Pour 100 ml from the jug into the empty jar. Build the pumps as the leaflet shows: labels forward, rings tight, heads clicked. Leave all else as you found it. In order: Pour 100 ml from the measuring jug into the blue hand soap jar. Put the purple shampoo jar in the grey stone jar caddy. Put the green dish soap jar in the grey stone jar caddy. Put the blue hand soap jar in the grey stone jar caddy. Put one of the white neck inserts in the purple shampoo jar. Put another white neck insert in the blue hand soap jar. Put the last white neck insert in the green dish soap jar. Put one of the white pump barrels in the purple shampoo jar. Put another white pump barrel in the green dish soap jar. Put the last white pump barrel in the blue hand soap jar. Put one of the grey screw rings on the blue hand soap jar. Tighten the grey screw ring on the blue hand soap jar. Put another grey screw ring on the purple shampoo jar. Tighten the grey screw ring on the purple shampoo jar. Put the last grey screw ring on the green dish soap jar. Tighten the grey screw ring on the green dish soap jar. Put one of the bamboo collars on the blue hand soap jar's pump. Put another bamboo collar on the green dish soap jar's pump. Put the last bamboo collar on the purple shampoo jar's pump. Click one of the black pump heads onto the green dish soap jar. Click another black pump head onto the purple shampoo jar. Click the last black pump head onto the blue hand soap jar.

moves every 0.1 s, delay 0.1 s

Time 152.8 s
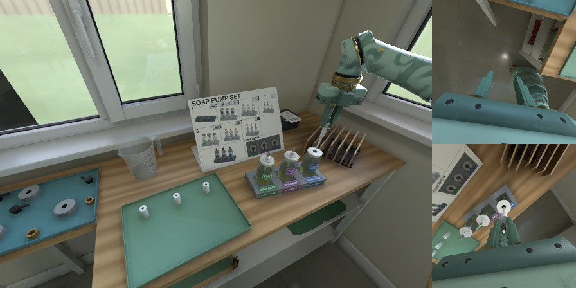C537 R591577381500600500599500487012e610532312 L377583260499600502591500542046e370545190 E476537

R501523499501500501500
R500530500
R500530500
R500525500
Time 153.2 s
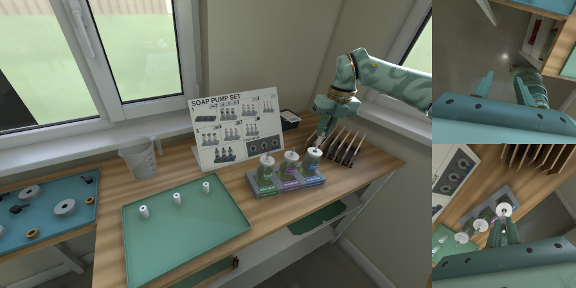C537 R591588381499600500599501487012e611536311 L377583260499600502591500542046e370545190 E476537

R500520499
R500517499
R500517500
R501517500
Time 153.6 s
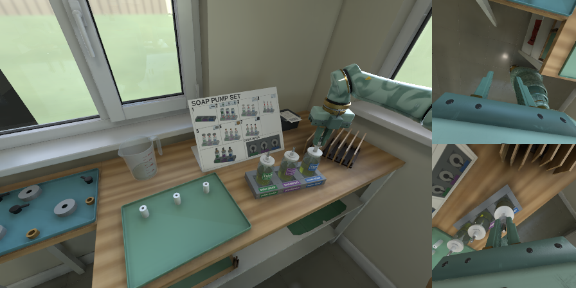C537 R591597380499600501599501487012e612539311 L377583260499600502591500542046e370545190 E476537

R500515499
R500511499
R500506500
hold
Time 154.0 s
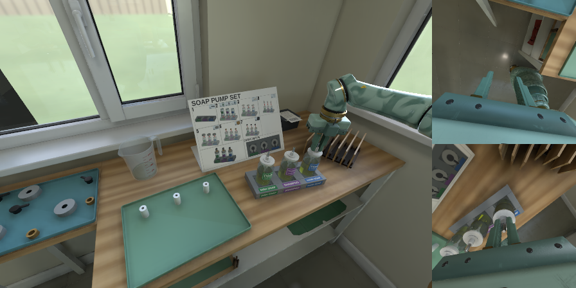C537 R592603380499600501599501487012e611541311 L377583260499600502591500542046e370545190 E476537

hold
hold
R500499499500500500540
R500499499500500500540
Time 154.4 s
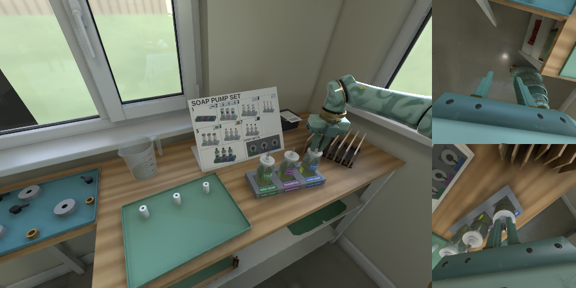C537 R592603381499600501599501487012e611541311 L377583260499600502591500542046e370545190 E476537

R500499500500500500540
R501499500500500500525
hold
hold
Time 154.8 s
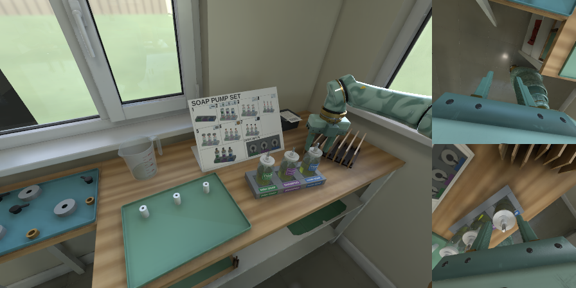C537 R592603380499600501599501487052e611541311 L377583260499600502591500542046e370545190 E476537

hold
hold
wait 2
R499495500
R498490500
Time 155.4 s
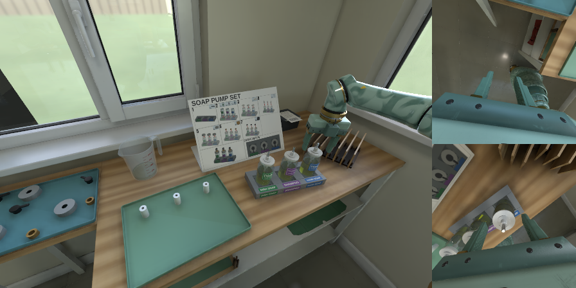C537 R592603380499600501599501487074e611541311 L377583260499600502591500542046e370545190 E476537

R494483503
R490477505
R485475508e489489510
R484477509e487488511
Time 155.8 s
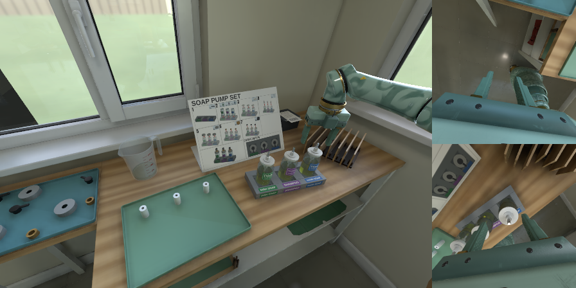C537 R588595382499600501599501487074e610539312 L377583260499600502591500542046e370545190 E476537

R487484507e489492509
R492490504e493495505
R497495501
hold
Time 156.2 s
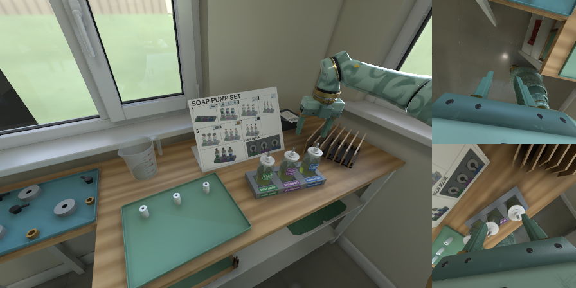C537 R583589385499600501599501487074e606536316 L377583260499600502591500542046e370545190 E476537

hold
R500500500
B500501501
B503507509
B507518523
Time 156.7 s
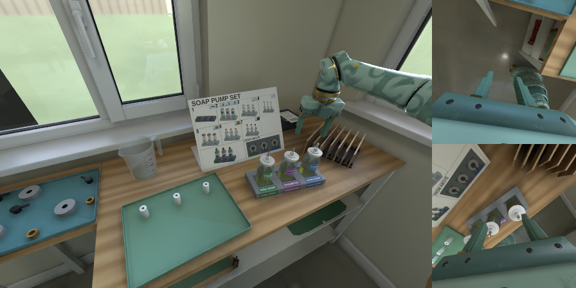C537 R583589385499600500599501487074e605535316 L377583260499600502591500542046e370545190 E476537

R497499499500500499500 B511531540
B513542554
R497497499 B516550563
B517553567
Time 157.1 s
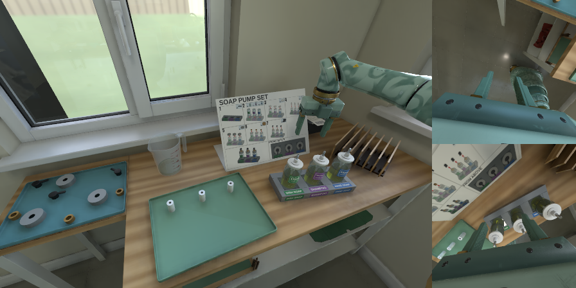C537 R583589385499600500599501487074e605535316 L377583260499600501591500543046e370545189 E476537

B517554569
B515550564
B514543555
B511534543
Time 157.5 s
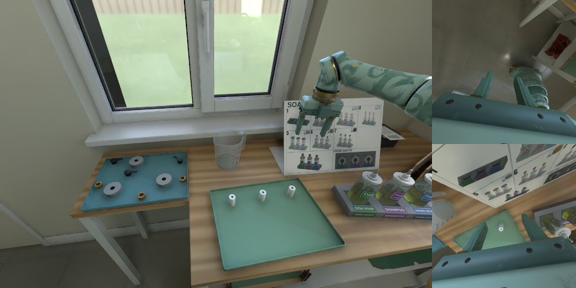C537 R584589385500600500599500487074e606535316 L377584260500600502591500542046e371545189 E476537

B507521527
B503509511
B503504506
B507507512
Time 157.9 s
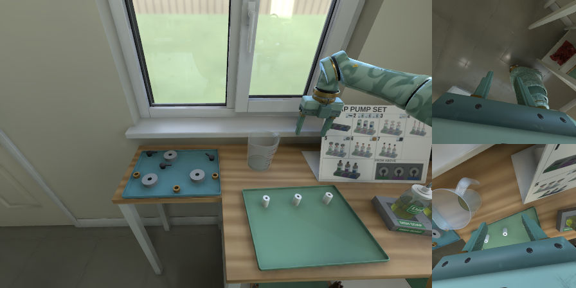C537 R584589385500600500599500487074e606535316 L377584261500600502591499542046e371545190 E476537

B512513522
B516518530
B519523536
B522527542
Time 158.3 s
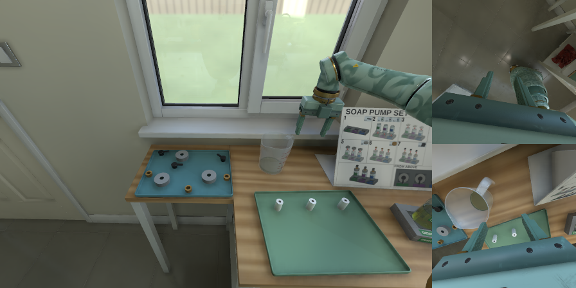C537 R583589385499600500599501487074e606535316 L377583260499600502591500542046e371545190 E476537

B524529545
B526530548
B526531549
B526531549
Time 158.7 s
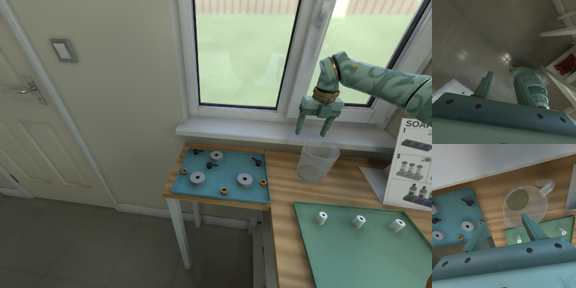C537 R583589385499600500599501487074e605535316 L377583260499600502591500542046e370545190 E476537

B524529546
B522526541
B519523536
B515518529
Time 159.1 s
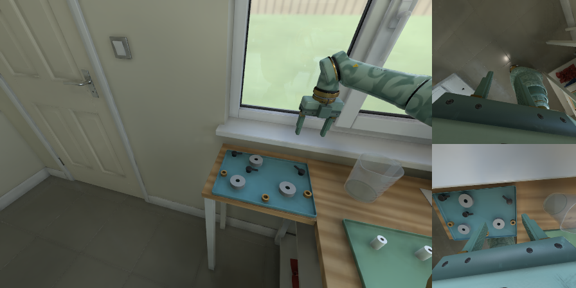C537 R584589385500600500599500487074e606535316 L377583260500600502591500542046e371545190 E476537

B512513522
B507508513
hold
hold
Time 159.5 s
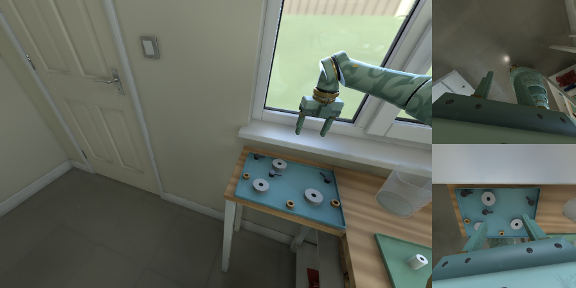C537 R584589385500600500599500487074e606535316 L377583260500600502591500542046e371545189 E476537

hold
hold
hold
hold
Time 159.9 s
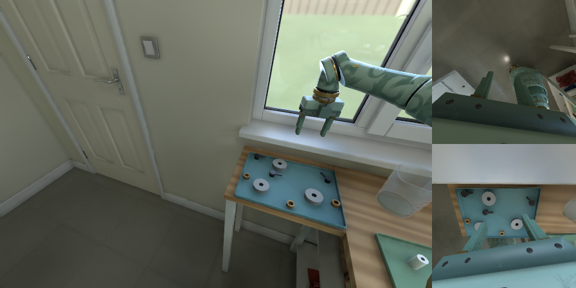C537 R583589385499600500599501487074e605535316 L377583260499600502591500542046e370545190 E476537

hold
R496503503
R489507507
R481513512
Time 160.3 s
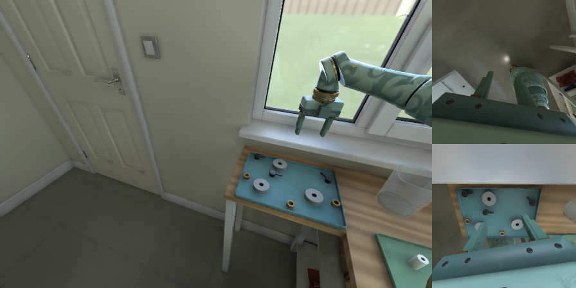C537 R583589386499600501599501487074e605535317 L377583260499600502591500542046e370545190 E476537

R475518515
R476523514
R482528511
R489538508
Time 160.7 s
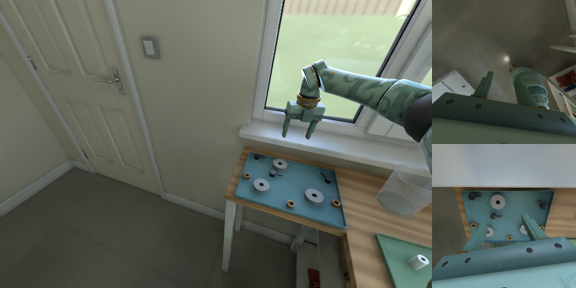C537 R574597391500600500599500487074e596538323 L377583260499600502591500542046e370545190 E476537

R493549505501501500500
R496551503
R498546501
R499532500
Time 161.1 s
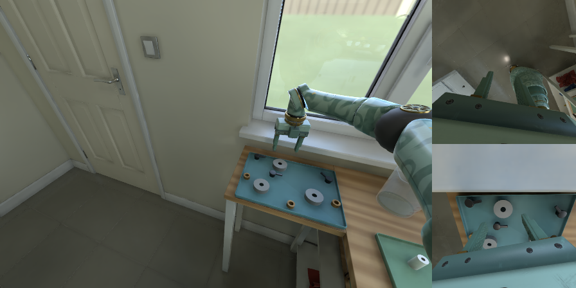C537 R570613394500600500599500486074e590547326 L377583260499600502591500542046e370545190 E476537

R500520499500500500500
R500509500
R500502500
hold
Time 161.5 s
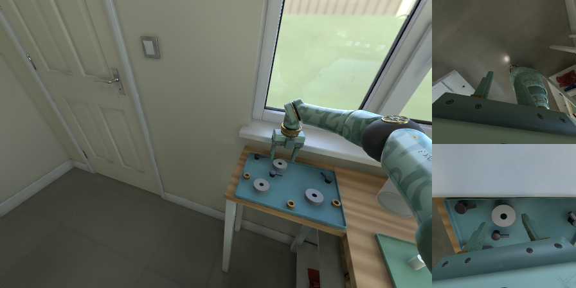C537 R570626394500600500599500486074e587552327 L377583260499600502591500542046e370545190 E476537

hold
hold
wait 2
R500504500
R501510500500499500500
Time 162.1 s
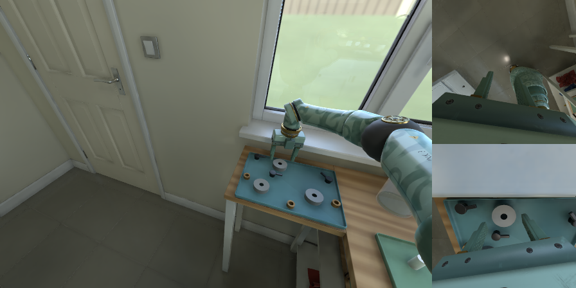C537 R570626394500600501599500486074e587552326 L377583260499600502591500542046e370545190 E476537

R500518500
R500522500
R501519499
R500512500
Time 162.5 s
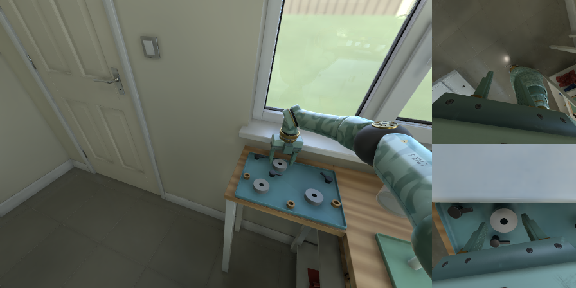C537 R570633394500600500599500487074e585556327 L377583260499600502591500542046e370545190 E476537

R500505500
hold
hold
R500500500500500500460
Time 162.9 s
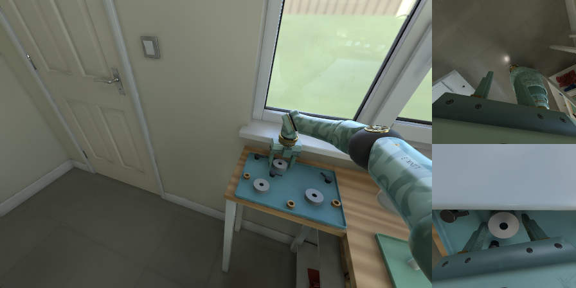C537 R570636394500600500599500487074e583558327 L377583260499600502591500542046e370545190 E476537

R500500500500500500460
R500500499500500500460
R500500499500500500490
R500500500500500500490
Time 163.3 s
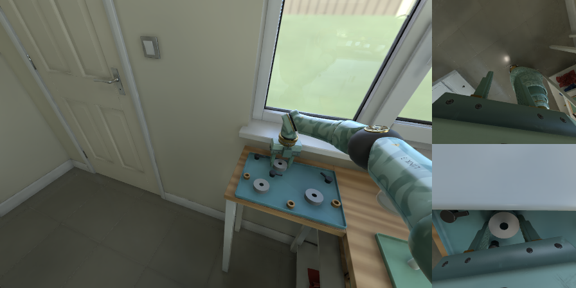C537 R570636394500600500599500487058e583558327 L377583260499600502591500542046e370545190 E476537

R500500500500500500490
hold
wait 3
R501494499
R501487500
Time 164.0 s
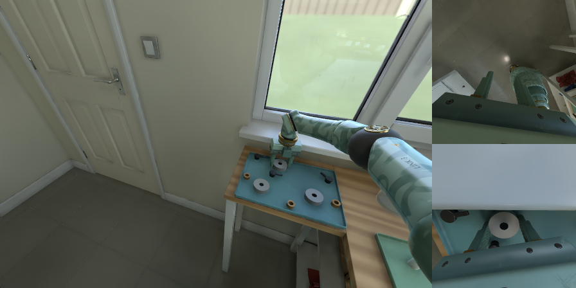C537 R570636394500600500599500487058e583558327 L377583260499600502591500542046e370545190 E476537

R501479500500497500500
R501474499500493500500
R502470498500484500500
R504467498500474500500
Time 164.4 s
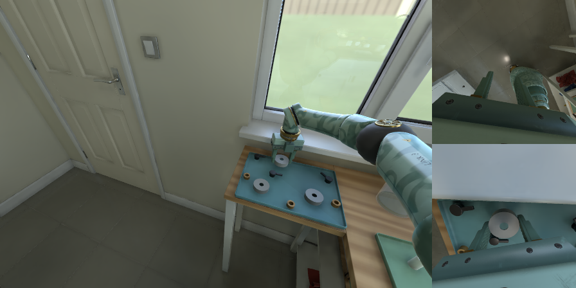C537 R570629394500600501600500492058e587554327 L377583260499600502591500542046e370545190 E476537

R509461498500465500500
R514455497500459500500
R522456495499456500500
R529461493499455499500
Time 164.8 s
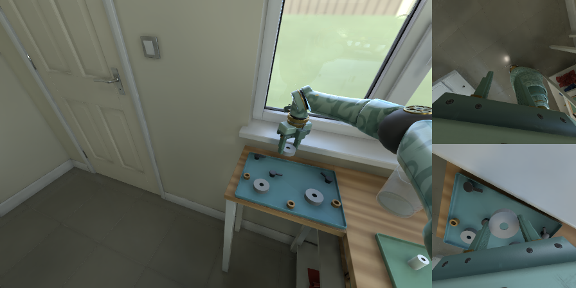C537 R574612393500600501592500540058e593545324 L377583260499600502591500542046e370545190 E476537

R538466491500453500500
R544470490500452500500
R545474490499454500500
R541476491499457499500
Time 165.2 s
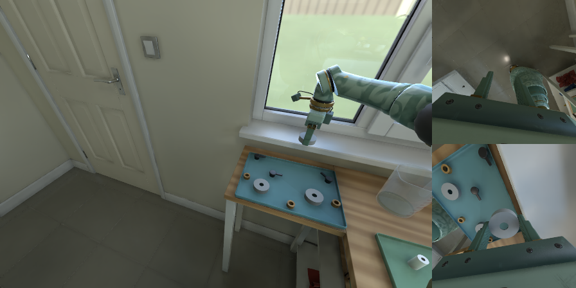C537 R589597390500600501545499589058e602538319 L377583260499600502591500542046e370545190 E476537

R534480492500463499500
R527484494500471500500
R518489496500481500500
R511493497500489500500
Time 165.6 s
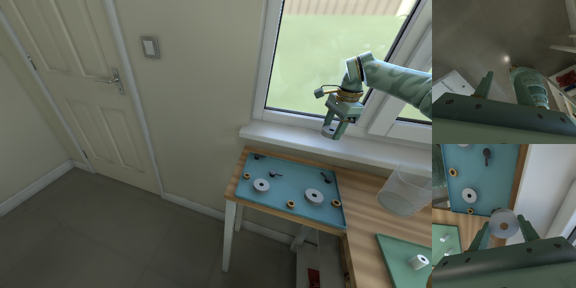C537 R604589387500600500492500600058e607535315 L377583260499600502591500542046e370545190 E476537

R505497499500494499500
R502499500
hold
hold
